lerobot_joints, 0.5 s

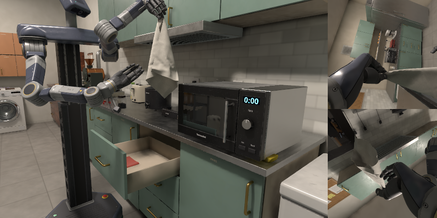R joints 5 48 -54 53 -19 62 -45, 566 149 1260, 54 60 59, -74 67 0, 36, tips 15 21 125, 21 72 125, 4 73 126, -12 73 122, -27 75 109. L joints -23 110 48 87 -37 -111 -96, 557 269 1512, 64 20 -74, -59 75 -31, 0, tips 15 -39 126, 20 -51 126, 4 -48 126, -12 -47 122, -28 -49 110. Torso joints 743. Camera 1411 -347 1271, -78 59 -19, 60 80 0
{"right_j1.pos": 4.5, "right_j2.pos": 47.8, "right_j3.pos": -53.8, "right_j4.pos": 53.0, "right_j5.pos": -19.1, "right_j6.pos": 61.7, "right_j7.pos": -44.7, "right_grip.pos": 37, "right_thumb_x.pos": 14.5, "right_thumb_y.pos": 21.5, "right_thumb_z.pos": 124.6, "right_index_x.pos": 21.0, "right_index_y.pos": 71.9, "right_index_z.pos": 125.5, "right_middle_x.pos": 4.0, "right_middle_y.pos": 72.7, "right_middle_z.pos": 125.5, "right_ring_x.pos": -12.4, "right_ring_y.pos": 73.1, "right_ring_z.pos": 121.8, "right_little_x.pos": -27.5, "right_little_y.pos": 74.9, "right_little_z.pos": 109.0, "left_j1.pos": -22.5, "left_j2.pos": 110.0, "left_j3.pos": 48.4, "left_j4.pos": 86.7, "left_j5.pos": -37.0, "left_j6.pos": -111.3, "left_j7.pos": -95.6, "left_grip.pos": 0, "left_thumb_x.pos": 15.2, "left_thumb_y.pos": -39.1, "left_thumb_z.pos": 125.6, "left_index_x.pos": 20.3, "left_index_y.pos": -50.6, "left_index_z.pos": 125.6, "left_middle_x.pos": 4.1, "left_middle_y.pos": -48.4, "left_middle_z.pos": 126.4, "left_ring_x.pos": -12.4, "left_ring_y.pos": -47.3, "left_ring_z.pos": 121.9, "left_little_x.pos": -27.8, "left_little_y.pos": -48.8, "left_little_z.pos": 109.6, "t1.pos": 743.2}

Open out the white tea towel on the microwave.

{"right_j1.pos": -2.9, "right_j2.pos": 51.3, "right_j3.pos": -51.3, "right_j4.pos": 47.1, "right_j5.pos": -17.1, "right_j6.pos": 60.2, "right_j7.pos": -46.9, "right_grip.pos": 38, "right_thumb_x.pos": 14.5, "right_thumb_y.pos": 21.2, "right_thumb_z.pos": 124.7, "right_index_x.pos": 21.0, "right_index_y.pos": 71.8, "right_index_z.pos": 125.9, "right_middle_x.pos": 4.1, "right_middle_y.pos": 73.1, "right_middle_z.pos": 125.2, "right_ring_x.pos": -12.5, "right_ring_y.pos": 73.2, "right_ring_z.pos": 121.8, "right_little_x.pos": -27.5, "right_little_y.pos": 75.0, "right_little_z.pos": 109.0, "left_j1.pos": -22.5, "left_j2.pos": 110.0, "left_j3.pos": 48.5, "left_j4.pos": 86.6, "left_j5.pos": -37.0, "left_j6.pos": -111.2, "left_j7.pos": -95.5, "left_grip.pos": 1, "left_thumb_x.pos": 17.6, "left_thumb_y.pos": -64.0, "left_thumb_z.pos": 115.7, "left_index_x.pos": 19.5, "left_index_y.pos": -37.8, "left_index_z.pos": 121.1, "left_middle_x.pos": 4.7, "left_middle_y.pos": -41.1, "left_middle_z.pos": 122.6, "left_ring_x.pos": -12.4, "left_ring_y.pos": -47.2, "left_ring_z.pos": 121.9, "left_little_x.pos": -27.7, "left_little_y.pos": -48.7, "left_little_z.pos": 109.6, "t1.pos": 743.2}
